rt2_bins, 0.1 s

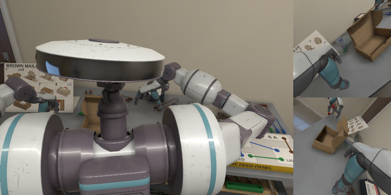R 704 -178 1002, 8 -4 -100, 40 91 0, 82, tips 21 -12 152, 21 127 153, 9 55 93. L 638 327 1005, 0 -1 -100, -92 40 0, 49, tips 21 -10 153, 21 -105 155, 9 -54 93. Base. Camera -353 -10 1711, 84 -13 -53, -13 -99 3

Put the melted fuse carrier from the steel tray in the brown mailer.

0 134 106 125 128 128 128 117 128 131 128 128 125 128 128 128 128 128 128 128 128 128 128 150 128 128 128 128 128 128 128 128 128 128 128 128
